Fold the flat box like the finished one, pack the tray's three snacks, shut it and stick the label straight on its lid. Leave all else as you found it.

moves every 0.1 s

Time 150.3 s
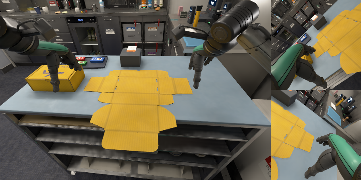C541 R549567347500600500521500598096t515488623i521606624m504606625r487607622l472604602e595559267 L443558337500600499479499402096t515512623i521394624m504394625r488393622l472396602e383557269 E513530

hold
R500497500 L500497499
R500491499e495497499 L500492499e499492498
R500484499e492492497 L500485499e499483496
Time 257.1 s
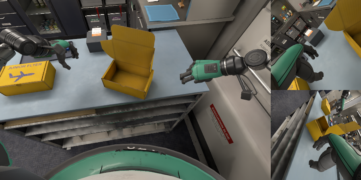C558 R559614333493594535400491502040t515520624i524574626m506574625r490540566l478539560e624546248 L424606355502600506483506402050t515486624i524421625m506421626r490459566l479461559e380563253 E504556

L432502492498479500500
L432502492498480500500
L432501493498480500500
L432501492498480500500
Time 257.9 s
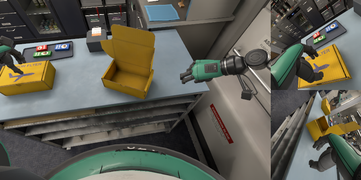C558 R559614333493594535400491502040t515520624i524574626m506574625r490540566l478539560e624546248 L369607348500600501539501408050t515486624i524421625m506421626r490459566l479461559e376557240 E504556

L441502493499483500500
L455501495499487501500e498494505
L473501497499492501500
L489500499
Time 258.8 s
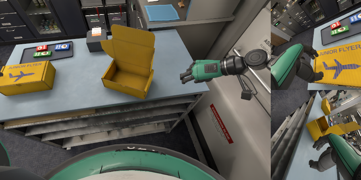C558 R559614333493594535400491502040t515520624i524574626m506574625r490540566l478539560e624546248 L349608346500600500557500418050t515486624i524421625m506421626r490459566l479461559e376555241 E504556

R500498498
R500498498
hold
hold
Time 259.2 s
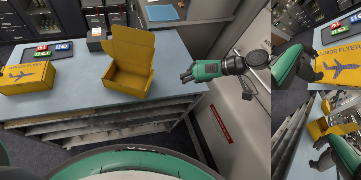C558 R559613332493594535400491502040t515520624i524574626m506574625r490540566l478539560e624546248 L349608346500600500556500417050t515486624i524421625m506421626r490459566l479461559e376555241 E504556

hold
B499504495
B497512485
B495521473
B493529463
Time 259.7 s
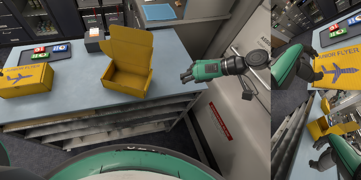C558 R558614332492594534400491502040t515520624i524574626m506574625r490540566l478539560e623546248 L349607346500600500556500417050t515486624i524421625m506421626r490459566l479461559e374555241 E504556

B492536455
B491542448
B491546442
B490548439
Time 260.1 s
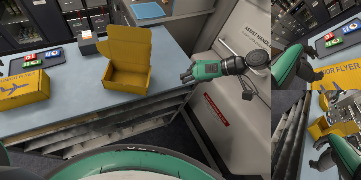C558 R559613332493594535400491502040t515520624i524574626m506574625r490540566l478539560e624546248 L349608346500600500556500417050t515486624i524421625m506421626r490459566l479461559e376555242 E504556

B490548439
R500500500 B491546442
B492542446
B492537453
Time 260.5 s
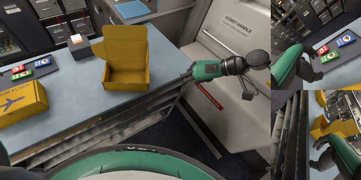C558 R559613332493593535400491502040t515520624i524574626m506574625r490540566l478539560e625546248 L349608346500600500556500417050t515486624i524421625m506421626r490459566l479461559e376555242 E504556

B493531461
B494523470
B496514481
B498506492
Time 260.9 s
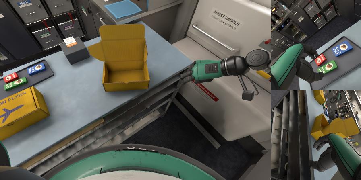C558 R559613332493594535400492502040t515520624i524574626m506574625r490540566l478539560e626546248 L350608346500600500556500417050t515486624i524421625m506421626r490459566l479461559e377555242 E504556

hold
hold
hold
hold
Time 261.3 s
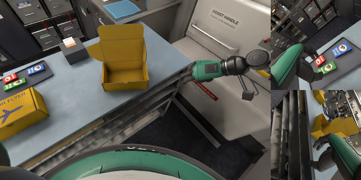C558 R559613332492594535400491502040t515520624i524574626m506574625r490540566l478539560e624546248 L349608346500600500556500417050t515486624i524421625m506421626r490459566l479461559e375555241 E504556

hold
hold
hold
hold
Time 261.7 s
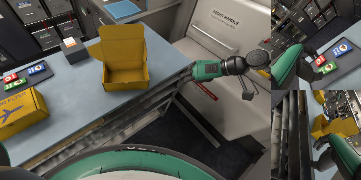C558 R559613332493594535400491502040t515520624i524574626m506574625r490540566l478539560e625546248 L349608346500600500556500417050t515486624i524421625m506421626r490459566l479461559e376555242 E504556

L501511501
L500525502500501500500
L499542503
L499551505500502500500
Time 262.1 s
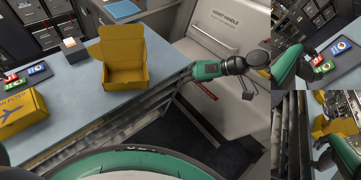C558 R559613332493594535400491502040t515520624i524574626m506574625r490540566l478539560e624546248 L349617347500600500556500417050t515486624i524421625m506421626r490459566l479461559e377558243 E504556

L500548504
L501538502
L501525501
L500516500
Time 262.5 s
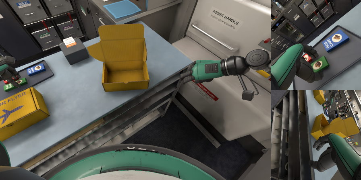C558 R559613332493594535400491502040t515520624i524574626m506574625r490540566l478539560e624546248 L349633347500600499555499416050t515486624i524421625m506421625r490459566l479461559e381565246 E504556

L500507500
hold
L500502499500500500500
L500502500t500498500i500503500m500503500
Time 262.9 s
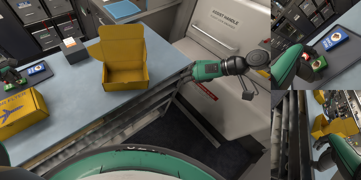C558 R559613332493594535400491502040t515520624i524574626m506574625r490540566l478539560e624546248 L349635348499600500555500416050t515486624i524421625m506421625r490459566l479461559e381566247 E504556

Lt500496500i500505500m500505500
Li500505500
Lt500496500i500505500m500505500
Lt500496500i500505500m500505500
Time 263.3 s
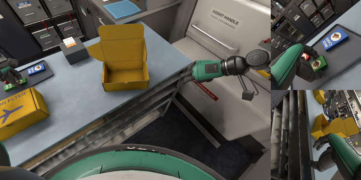C558 R559613332493594535400491502040t515520624i524574626m506574625r490540566l478539560e624546248 L349635348499600500554500416042t515482624i524426625m506426625r490459566l479461559e381566247 E504556

Lt500496500i500505500m500505500
Lt500496500i500505500m500505500
Lt500496500i500505500m500505500
Lt500499500i500501500m500501500
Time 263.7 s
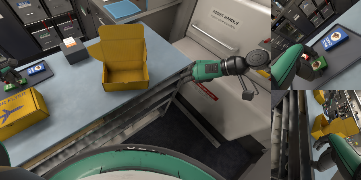C558 R559613332493594535400491502040t515520624i524574626m506574625r490540566l478539560e624546248 L349635348500600500555500416033t515480624i524432626m506431626r490459566l479461559e381566247 E504556

Lt500495499i500502499m500502499r500500499l500500499
L500498500t501491498i499503499m500503498r500500497l501500497
L500489500
L500476499t501491499i499505499m500505499r500500497
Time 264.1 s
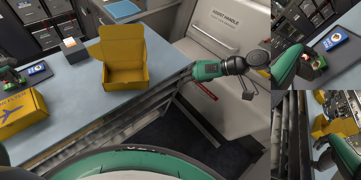C558 R559613332493594535400491502040t515520624i524574626m506574625r490540566l478539560e625546248 L349633348500600500555500416032t515478624i523431625m506431625r490460563l479461557e381566246 E504556

L499461499t500492499r500500497l501499497
L500452499
L500456500r500500497
L501467500r500500497l500500498
